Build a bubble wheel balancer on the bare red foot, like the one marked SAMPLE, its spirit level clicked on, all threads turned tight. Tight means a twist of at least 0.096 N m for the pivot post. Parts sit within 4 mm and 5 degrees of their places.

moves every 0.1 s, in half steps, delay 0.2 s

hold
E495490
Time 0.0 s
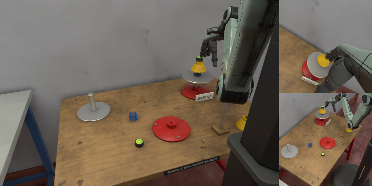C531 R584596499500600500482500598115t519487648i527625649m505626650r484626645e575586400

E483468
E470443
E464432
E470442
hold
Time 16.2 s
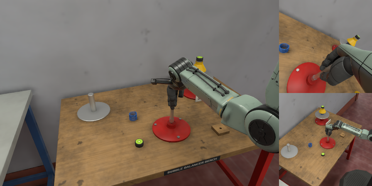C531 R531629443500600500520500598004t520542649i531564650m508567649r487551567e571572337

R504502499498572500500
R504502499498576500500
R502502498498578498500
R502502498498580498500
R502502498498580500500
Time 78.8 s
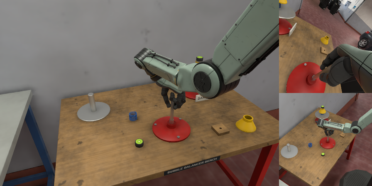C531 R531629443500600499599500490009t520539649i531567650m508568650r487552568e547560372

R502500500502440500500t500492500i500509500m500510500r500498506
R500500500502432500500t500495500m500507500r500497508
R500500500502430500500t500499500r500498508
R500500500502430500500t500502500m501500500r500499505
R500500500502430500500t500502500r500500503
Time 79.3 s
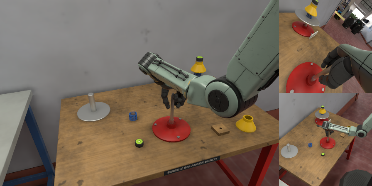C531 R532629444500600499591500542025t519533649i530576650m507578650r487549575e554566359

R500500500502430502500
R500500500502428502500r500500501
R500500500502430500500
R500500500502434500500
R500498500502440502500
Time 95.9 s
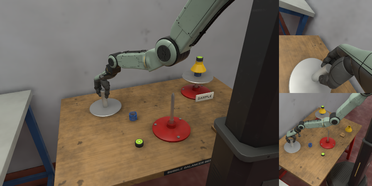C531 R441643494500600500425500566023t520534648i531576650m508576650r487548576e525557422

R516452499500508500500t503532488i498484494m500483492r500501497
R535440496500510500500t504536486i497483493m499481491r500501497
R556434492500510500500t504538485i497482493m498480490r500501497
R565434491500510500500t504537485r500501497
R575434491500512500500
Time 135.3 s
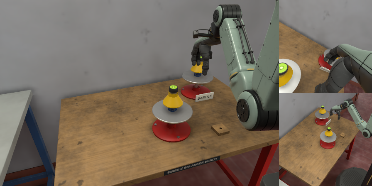C531 R562588455500600500491500600084t519504649i531608650m509608650r487548580e571572351

done
